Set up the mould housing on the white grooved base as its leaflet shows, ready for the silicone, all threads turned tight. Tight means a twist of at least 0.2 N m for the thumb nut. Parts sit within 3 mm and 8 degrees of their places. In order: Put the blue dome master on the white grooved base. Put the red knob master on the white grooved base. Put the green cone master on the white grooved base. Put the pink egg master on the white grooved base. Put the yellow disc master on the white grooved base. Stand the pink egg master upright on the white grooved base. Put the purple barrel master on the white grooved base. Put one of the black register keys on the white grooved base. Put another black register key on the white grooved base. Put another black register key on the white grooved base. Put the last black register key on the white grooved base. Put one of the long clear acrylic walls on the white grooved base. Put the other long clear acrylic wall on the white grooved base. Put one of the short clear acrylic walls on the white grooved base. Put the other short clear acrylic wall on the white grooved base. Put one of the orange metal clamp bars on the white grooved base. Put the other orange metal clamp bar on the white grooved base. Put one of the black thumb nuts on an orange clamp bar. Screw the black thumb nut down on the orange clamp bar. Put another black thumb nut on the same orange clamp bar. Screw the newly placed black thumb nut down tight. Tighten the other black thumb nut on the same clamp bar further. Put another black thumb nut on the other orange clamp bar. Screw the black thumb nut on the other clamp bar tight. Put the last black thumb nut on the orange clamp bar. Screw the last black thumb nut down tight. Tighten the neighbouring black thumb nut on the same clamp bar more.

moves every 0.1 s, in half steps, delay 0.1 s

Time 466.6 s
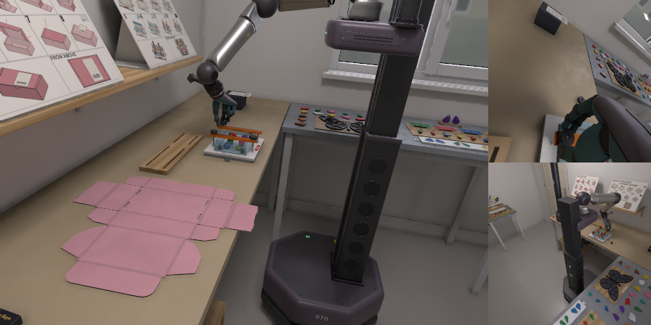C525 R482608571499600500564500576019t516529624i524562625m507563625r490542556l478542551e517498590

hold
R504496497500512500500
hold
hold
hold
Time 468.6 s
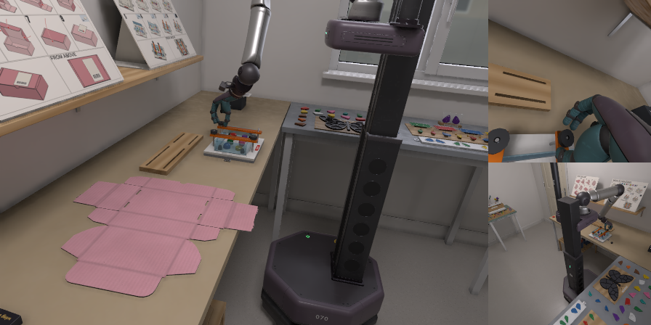C525 R482608571500600500414500550035t516522624i524571625m507572625r490540565l479539559e518477597

R504500497500358500500
R504500500500360500500e591510610
R504498500498364499500
R504498505499370502500
R501498512501376503500e662628613
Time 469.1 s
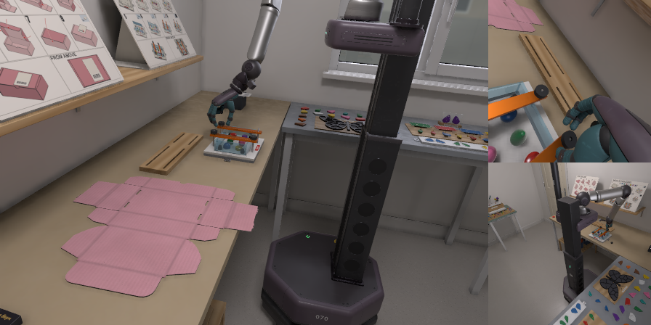C525 R483608569501600499411501454035t515522624i524571625m507572625r490540566l479539560e536480617

R499498515501376503500e636646572
R495496513499372502500e575630522
R494494506497366501500e510604481
R496496503496362500500e454568450
R498496499496384500500
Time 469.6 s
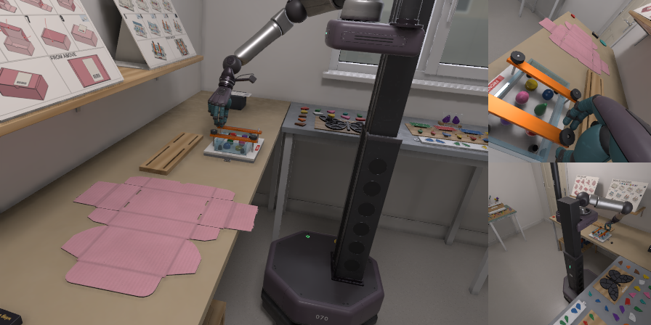C525 R483608571500600502475502403035t515522624i524571625m507572625r490540566l479539560e551500624

R499496497496426500500
hold
R501498498
hold
hold
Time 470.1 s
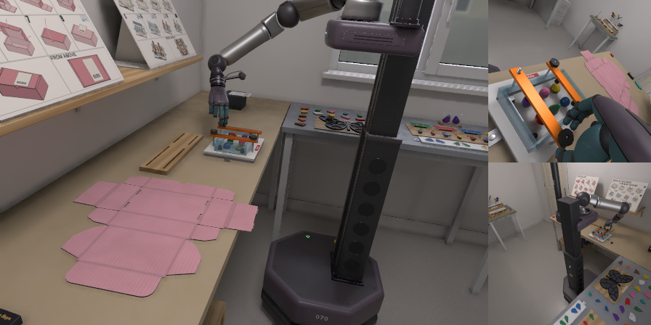C525 R483608571500600499518500402035t515522624i524571625m507572625r490540566l479539560e543505617

R500498500500502500500t500505500i499495500m500495500
R501498498500504500500
R503498499500508500500t499505500i500495500m500495500
R503500499500512500500t499504500i500495500m500495500
R503500499500524500500t500499500i500495500m500495500
R503500499502542501500t500499500i500495500m500497500
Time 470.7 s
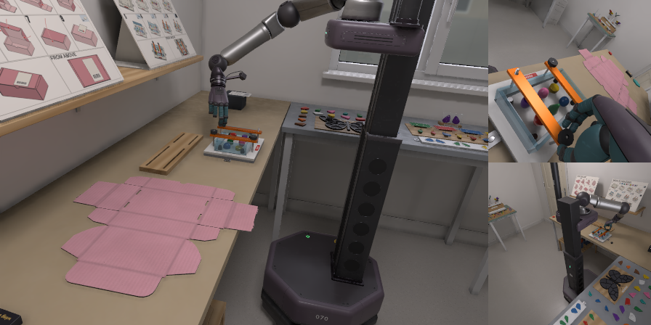C525 R483608571500600499514499401024t515527625i524565625m507565625r490540566l479539560e544505618

R503500499502574501500t500502500i500499500m499499500
R502500501502604501500t501511498i500498499m499497498r500501499l500500499
R503498499500622500500t502517496i499494498m499493497r500500497l500500497
R502498496500626500500t502515496i499493498m500492497l501500497
R501498494497624501500i498492497m500492497r500500497
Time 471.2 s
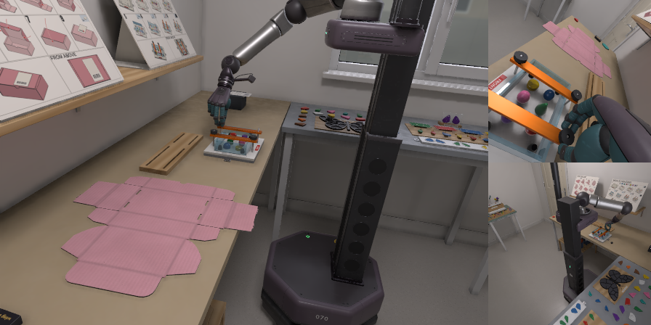C525 R483608571500600501453501412019t514529624i524563625m506564625r490540564l479539558e552496625

R501496494497624501500t503515495i498492497m500491496r500500497l501501497
R500496496499626502500t503518494i498492497m500491496r500500497
R498496499502632501500i499493498r500500497l500500498
R500496500504636502500t505519495r500500497l500500498e388464383
R499496502504638500500t506519495i499494498l500500498
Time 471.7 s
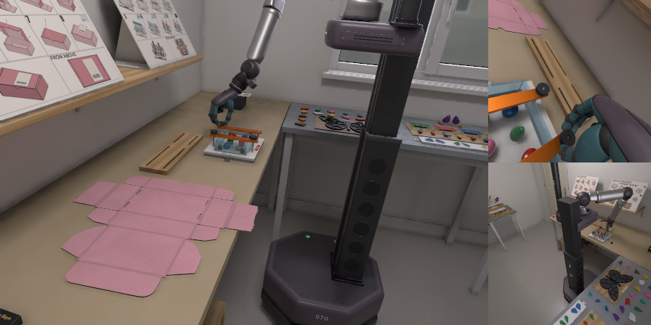C525 R482608570500600498401500484019t512528624i523561625m506563625r490540560l479539554e526476607

R501496503503636499500e443516424
R502496501504636497500i499493498r500501498l500501499
R501496498504636497500e467540451
R501496498502638496500
R501496498501638498500t502518494i498492497m499492497r499502499l500501499
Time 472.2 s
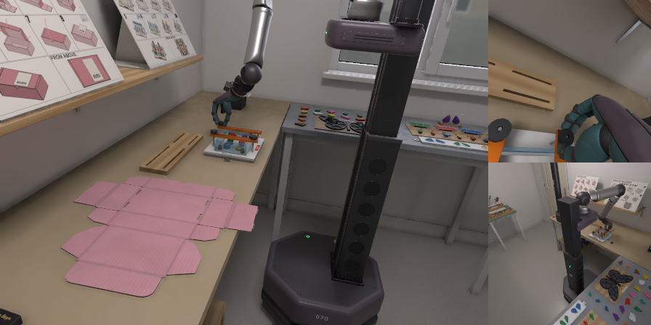C525 R482608571499600500432500573019t515528624i524561625m507563625r491541557l479541552e517482595

R501496498501638498500
R501498498501636498500e497564480
R501496498500636500500
R501496498498638499500
R503496499498638499500
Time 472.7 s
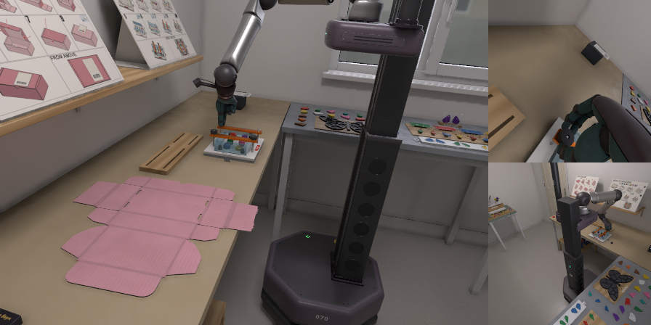C525 R482608571499600501523500597019t515528624i523562625m506562625r490542556l478541551e517495591

R503496499498620499500
R504496497498592499500
R504496497500558500500
R504496497500530500500t500512497i499494498m500495498r500501499
Rt500513496
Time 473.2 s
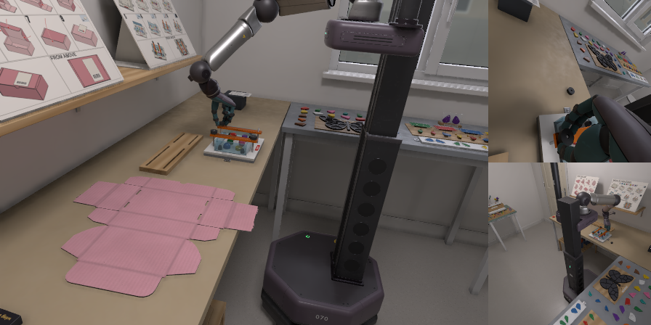C525 R482608571500600500580500560019t516528624i523562625m506562625r490542556l478541551e518502591

Rt500515496i499493498m500494497r500501500
Rt500517495i499492498m500493497
Rt500518494i499491497m500492496
Rt500513497i499494498m500495498
R501496498499492502500t500504499i499499499m500498499
R501496498499484502500t500499500i500502500m500501500
R501496498500470500500t500497500i500504500m500503500
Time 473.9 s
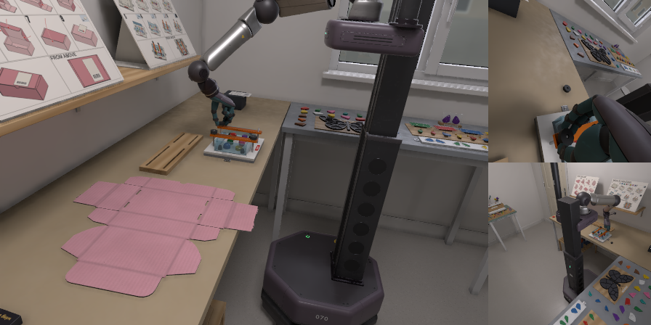C525 R482608571500600500583500556020t515528624i524562625m506563625r490543556l478541551e518502591

R503498499500454500500t500495500i500506500m500506500
R502498501500422500500t500494500i499507500m500508500r500500503l501498503e493474501
R502500501500392500500t500497500i500505500m500505500r500498506l501498505
R502500501500368500500i500502500r500496505l500499504
R502498501500360500500r500498505l500499502
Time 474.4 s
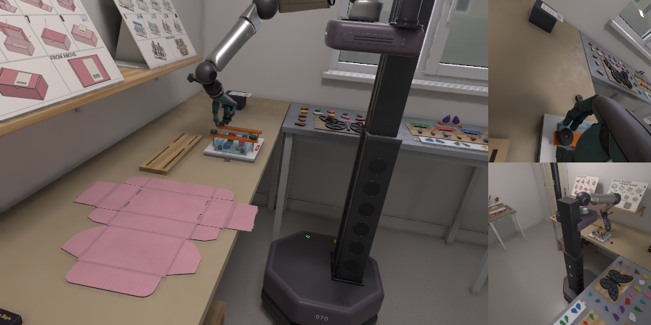C525 R482608571500600500545500589034t515522624i524571625m506571625r490542560l479539555e517495591

R503498499500358500500r500499504l500500502e499434515
R503498499500360500500r500501503
R503498499500360500500r500500502l500500502
R503498499500358500500e511440526
R503498499500358500500r500500501l500500502
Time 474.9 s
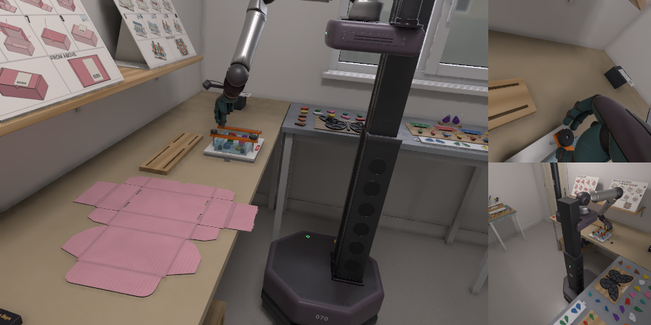C525 R482608571500600500457500590034t515522624i524571625m506571625r490540565l478539557e516484593

R503498499500358500500l501500502e534456552
R503498499499358502500
R503498499497360501500
R505498498497362501500e588508603
R504500500498364499500
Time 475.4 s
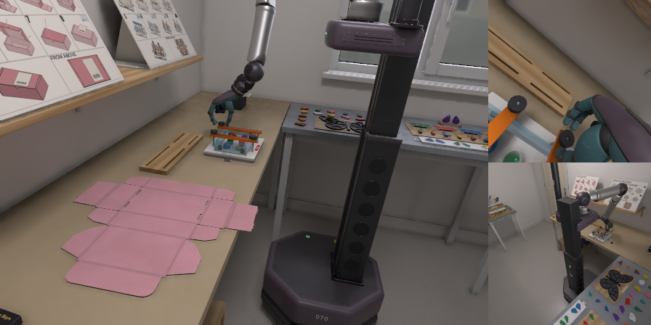C525 R482608570500600500400500499034t515522624i524571625m506571625r490540566l479539560e526475607

R504500502499368502500
R501500512501372503500e662634609
R498498517501372503500e628642566
R494494515498368504500
R494494506496364503500
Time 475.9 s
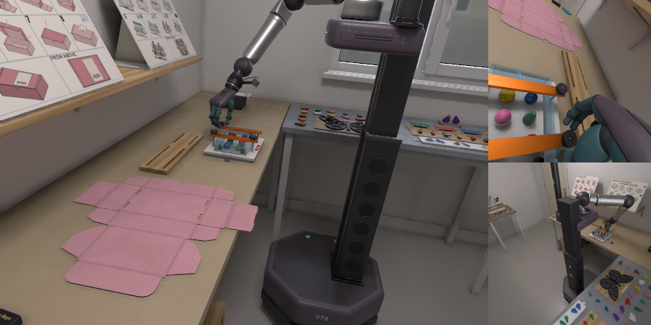C525 R483609570501600501435502424034t515522624i524571625m506571625r490540566l479539560e549492625

R497496501497362501500
R499496497498392499500
R499496497496436498500
R498496499498474499500
hold
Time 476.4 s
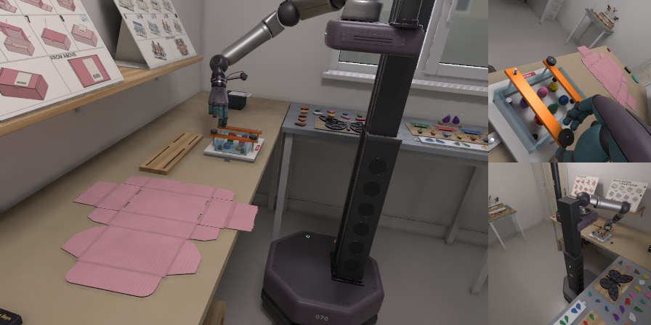C525 R482608571500600500516500401034t515522624i524571625m506571625r490540566l479539560e543504618

hold
hold
hold
R503498499500504500500t500502500i500498500m500497500
Rt500505500i500496500m500495500
R503498499500508500500i500496500m500495500
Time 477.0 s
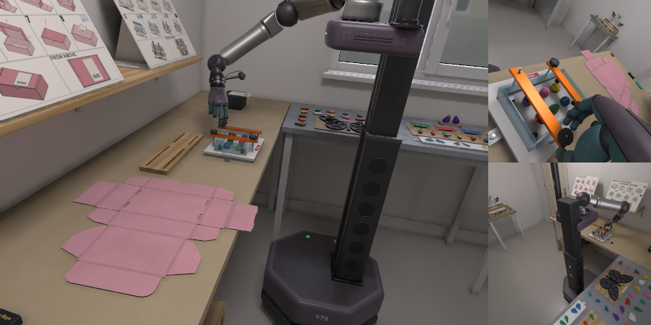C525 R482608571500600500517500401032t515523624i524570625m506570625r490540566l479539560e543504617

R503500499500512500500t500504500i500496500m500495500
R503500499500524500500t500504500i500496500m500495500
R503500499500542500500t500504500i500496500m500495500
R504498497500574500500t500499500i500496500m500499500e553488537
R504498497500604500500i500495500m500500499
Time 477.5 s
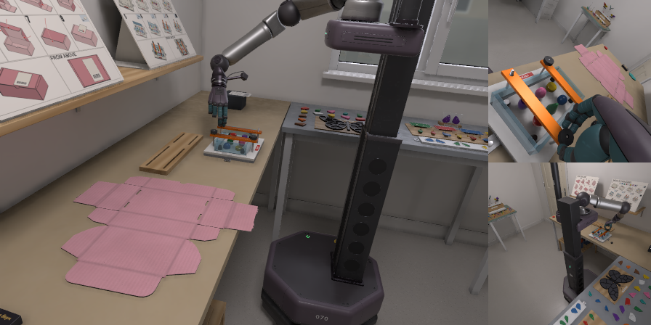C525 R482608571500600500500500400022t514527625i524564625m506564626r490540566l479539560e547503621

R504498497500622500500t501506499i499499500m500496499
R502498496499630502500t502515497i499497499m500492498r500500497l500500498
R500498496499628502500t502520495i498493497m499489496
R500498496499628502500t502519494i499492497m499488495r500500497l501500497e374368430
R498498499499628502500t502519494i499492497m499487495r500500497
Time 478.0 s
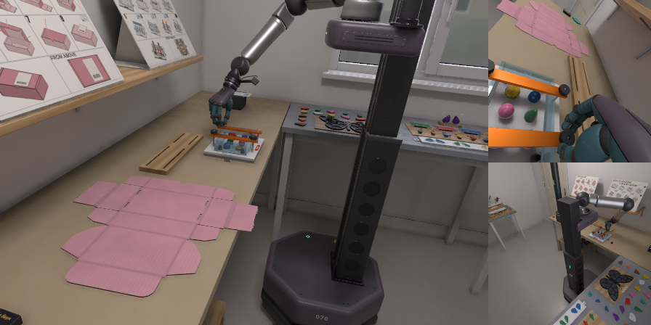C525 R483608570501600500424500435019t515529624i523561625m506564626r490540564l479539558e543485622

R497498501502634501500i499494498m500488495r500500497l501501497
R498498504504636500500t502520494r500500497
R500498504504638500500r500500497l500500498e415496400
R500498504504636500500l500500498e440520425
R503498504503638499500r500501497l500500498
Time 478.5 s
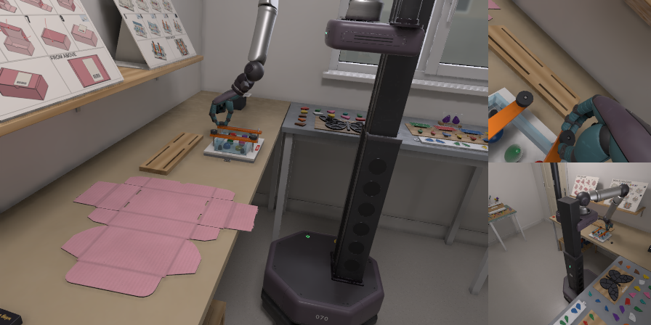C525 R482608570500600498401500515018t515528625i523560624m506563626r490540560l479540554e524476604

R504498502502636496500
R504498502502636496500l500501498e479552464
R504498502502636496500
R506498501501636498500t500520494r499501499
R506498501501638498500
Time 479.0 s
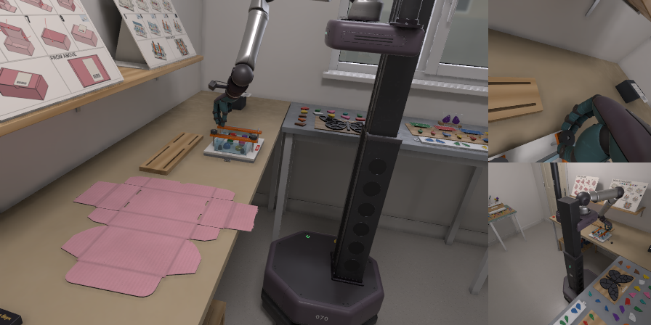C525 R481608571499600500458500591018t515529625i523560624m506563626r490541557l479541551e517486595

R506498501500636500500
R507498499498636499500i499495499r500502499l500501500e509566491
R507498499498634499500
R508498498498616499500
R506498497499590497500
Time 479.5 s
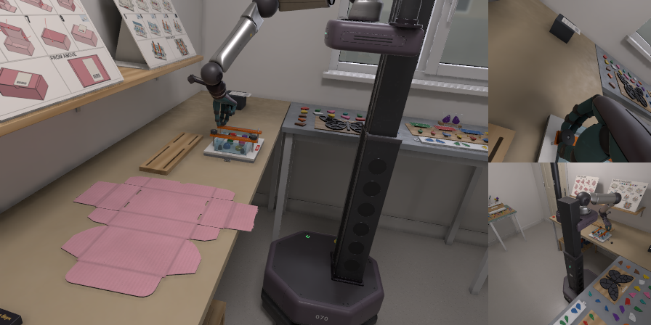C525 R482608571499600500560500580018t516529625i523561625m506564626r490543556l478542551e518501592

R507498495498554499500t499519494i499493498m500487495
R505498496498526499500
hold
R505498496
hold
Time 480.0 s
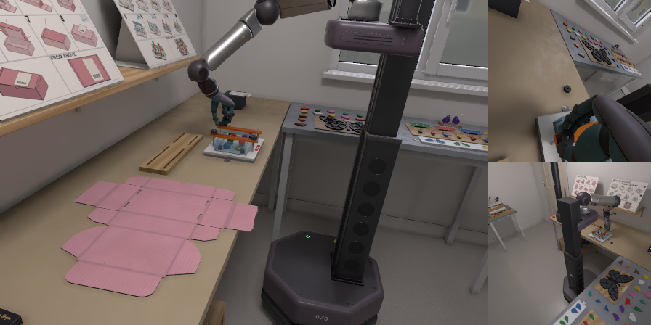C525 R482608572500600500583500555018t516529625i524561625m507563626r490543556l478542551e519503592

Rt497519494i499494498m499487494
Rt498513497i499496499m499492497
R505498496500490500500t500503499i500499499m500498499
R505498496500482500500t500499500i500502500m500502500
R503500495500468500500t500497500i500504500m500504500
R502500496499450502500t499494499i500507500m500507499r500499501l500500501
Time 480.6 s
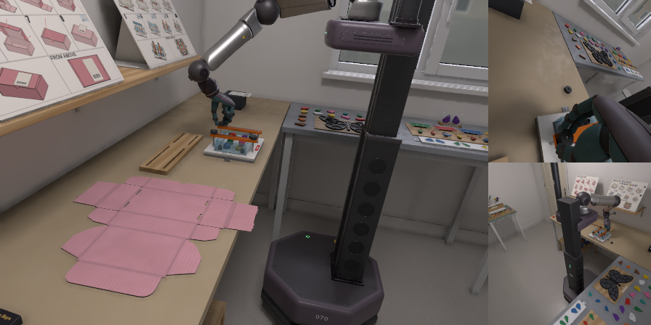C525 R482608571501600500579499561023t517526625i525564625m507565626r490543556l478542551e519503591

R501500498499416502500t498493499i500509500m500507499r500498504l501498503
R502500501499386502500t499496500i499507500r500499503l500499503
R502498501500366500500t499500500i499503500m500501500r500498506l501498505e491442509
R502498501500360500500r500499504l500499503
R502498501500358500500i500499500r500500504
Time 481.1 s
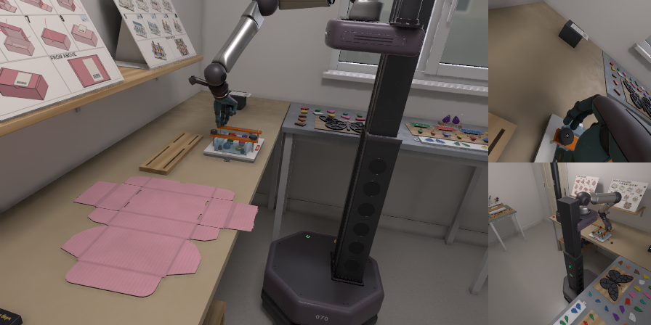C525 R482608571500600500515500599035t515522624i524572625m507572625r490541562l478539556e517493592

R503498499500358500500r500500502l500500502e503434520
R504498500500358500500r500500502
R504498500500358500500r500500502
R504498500500360500500r500500502l501500502e521446536
R503498499500360500500
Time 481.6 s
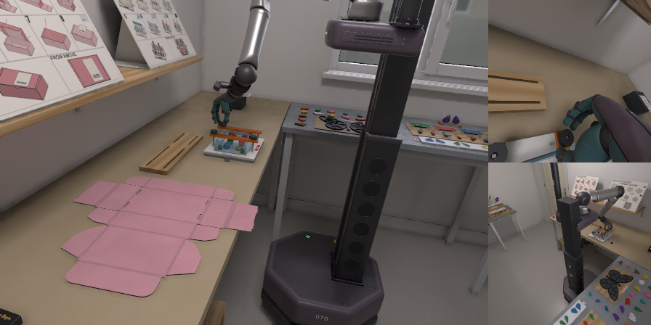C525 R482608571500600500423500564034t515522624i524571625m507571625r490541565l478539559e518480597

R504498497499360502500
R503498499499358502500e565484582
R505500498497360501500
R506500501498362499500
R504500505500368500500e653600625
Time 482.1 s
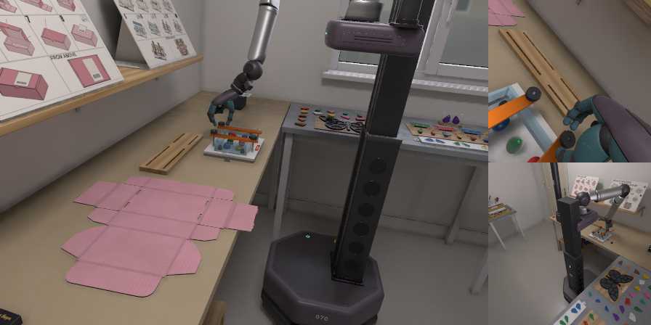C525 R482608569500600499403500477034t515522624i524571625m507571625r490541566l479539560e527476608

R501500512502374501500e652628602
R496498516501374503500e620638560
R495496513498368504500e553618510
R494494506495362502500e490588472
R497496501496362500500e442558447
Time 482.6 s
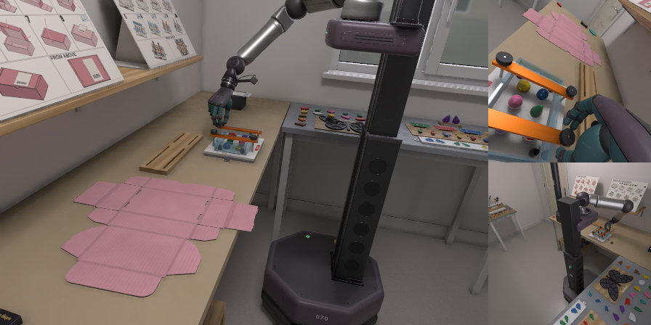C525 R483608571500600502471502404034t515522624i524571625m507571625r490541566l479539560e550500624

R499496497496396500500
R500496496498440499500
R501496498
hold
hold
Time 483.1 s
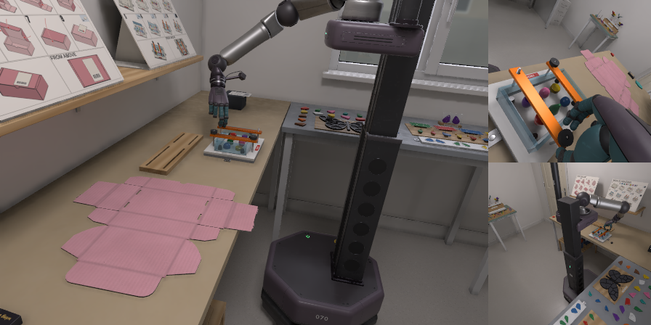C525 R483608571500600500518500402034t515522624i524571625m507571625r490541566l479539560e542504617

hold
hold
R501498498500502500500t500503500i500497500m500496500
R501498498500504500500t500505500i500495500m500495500
R503498499500508500500i500495500m500495500
R503500499500512500500t500504500i500495500m500495500
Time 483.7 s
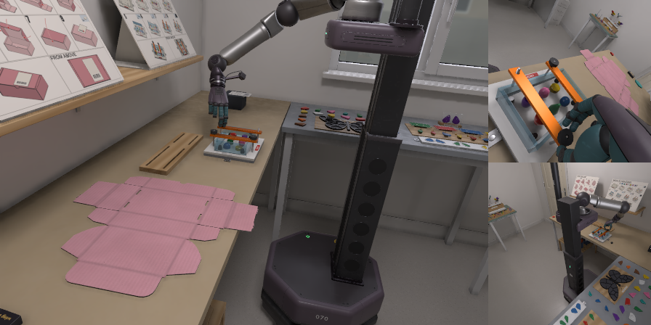C525 R482608571500600500516500401027t515525624i524568625m507567625r490541566l479539560e542504617

R503500499500524500500t500499500i500495500m500495500
R503500499500540500500i500495500m500495500
R503498499500574500500i500497500m500500499
R503498499500604500500t501508499i499498499m500497498r500500499l500500499
R503498499500624500500t501515497i499495498m499493497r500500497l500500497
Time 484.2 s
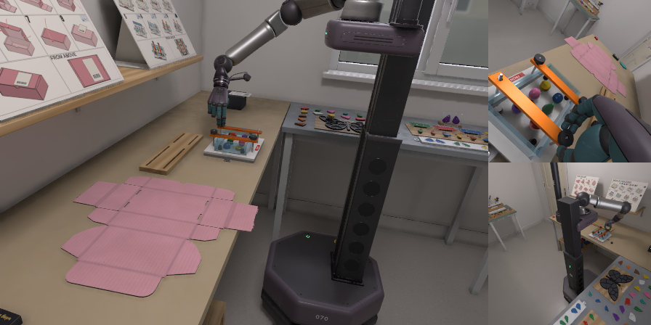C525 R482608571501600500487501401023t515525624i524562626m507564625r490541566l479539560e546503621

R502498496499630502500t502519495i499492497m499490497
R503498495499630502500i499492497r500500497l501500497
R501498494499630502500t502518494i498491497m500490496r500500497
R500496496499632502500i498492498r500500497l501501498
R500496500502634501500i499493498r500500497l500500498
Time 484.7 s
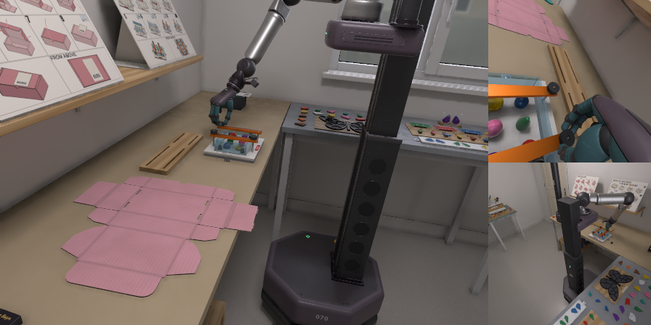C525 R482608570501600498409500459019t513527624i523560624m506562625r490541561l479540555e536481617

R499496502503636499500t505520494i499494498r500500497l500500498
R501498503504638500500e426506413
R502498501505638498500t505519495r500501497l500501498
R504498500504638497500e465542452
R503498499502636496500
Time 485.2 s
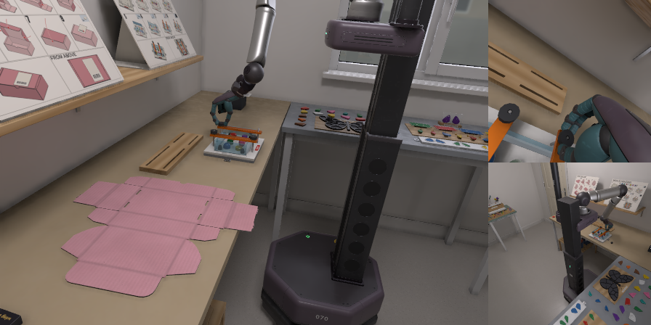C525 R482608571499600499416500554019t515528624i523561625m506562625r490541557l479540552e520480600

R503498499501636498500r499501499l500501499e480558465
R502498496501636498500
R502498496501638498500
R502498496499638497500
R501498498498638499500e502568483
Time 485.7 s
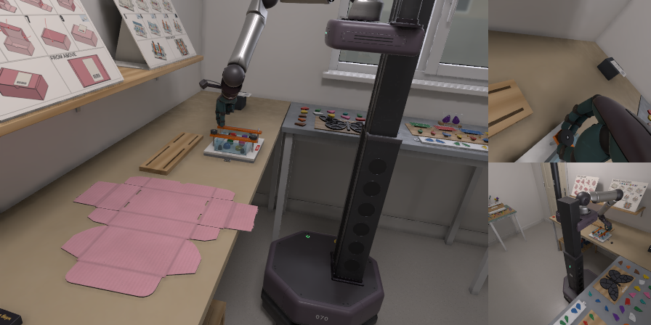C525 R482608571499600500488500599019t516528624i523561625m506562625r490542556l478541551e518489594

R502498496498638499500
R504498497498634499500
R504498497498614499500
R502498496498586499500t501518494r500501499
R502498496500552500500
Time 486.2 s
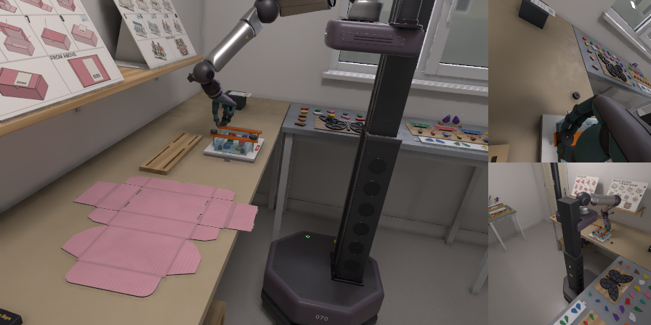C525 R482608571500600500572500569019t516528624i524561625m507562625r490542556l478541551e519502592

hold
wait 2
Rt500515496i499493498m499492497
Rt500506499i500497499m500496499
Rt500499500i500501500m500501500
Rt500497500i500503500m500503500
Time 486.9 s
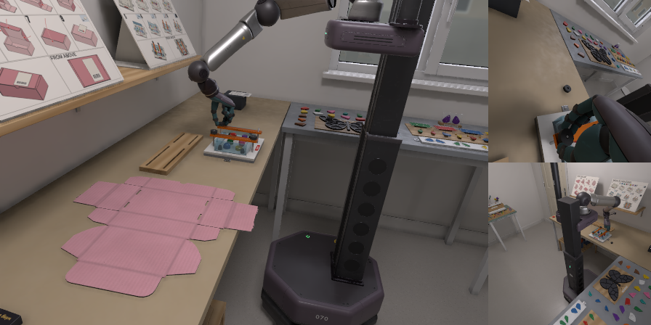C525 R482608571500600500583500556021t516527624i524563625m506563626r490543556l478542551e519504592

Rt500496500i499504500m500504500
R503498499t499487500i500515500m500514500r500499504l500500502
Rt499490500i500516500l500499503
R502498501i500510500r500498507l501497504
Ri500502500m500502500l501498505
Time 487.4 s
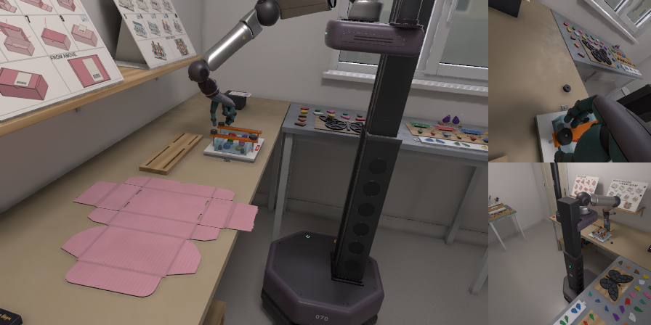C525 R482608571500600500583500556047t515516624i524579625m506577626r490542559l478541553e519504592

Ri500498500r500500503l500500503
Rr500500502l500500503
R502498501r500500502
R502496501
R502484501r500500502l501500501
R504468502500498500500
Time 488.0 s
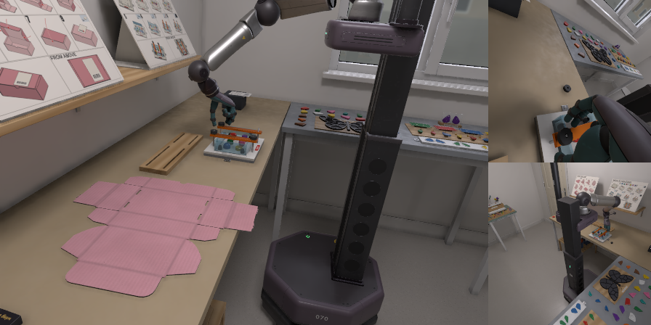C525 R482608571500600500583500557048t515515624i524578625m506578626r490541565l478539559e519504592

R519458515500490500500
R539458532500480500500
R566476555500470500500e539462571
R585496570500462500500e548470576
R597518581500458500500
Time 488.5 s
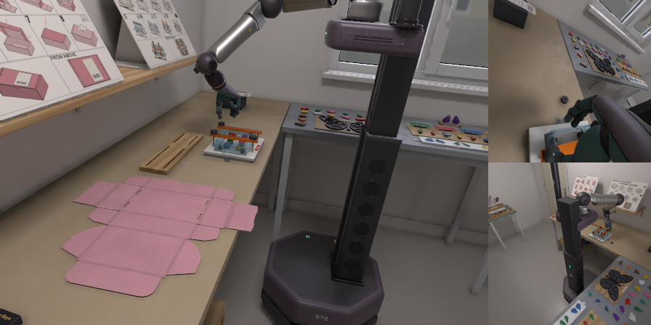C525 R489601576500600500575500566048t515515624i524578625m506578626r490541566l479539559e522497599

R601528583500456500500
R597534581500458500500
R592536574500460500500
R577540564500464500500
R563542552500470500500
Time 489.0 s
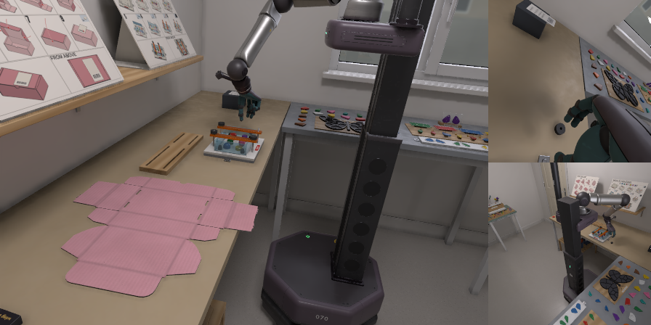C525 R508608593499600500552500585048t515515624i524578625m506578626r490541566l479539559e533492613

R543542534501476498500e518516512
R526538519501484498500
R512526507500490500500
R505512503500496500500
hold
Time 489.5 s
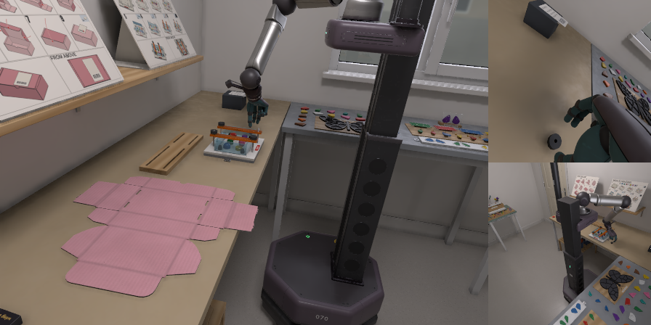C525 R515615599500600500539500592048t515515624i524578625m506578626r490541566l479539559e538495616

hold
hold
R500514500t500505500i500495500m500494500
R500528500
R503542499t500505500i500495500m500494499
R502544501t500504500i500495500m500494500
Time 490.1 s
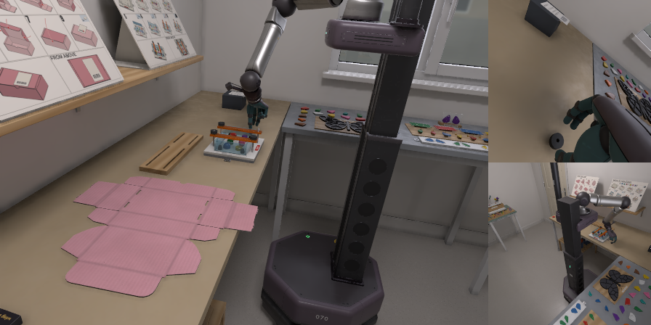C525 R515619599500600500539500592038t515520624i524573625m506572625r490541566l479539559e537497615

R503538499t500504500i500495500m500495500
R500530500t500504500i500495500m500495500
R501520498t500504500i500495500m500494500
Rt500504500i500495500m500495500
Rt500504500i500494500m500495500
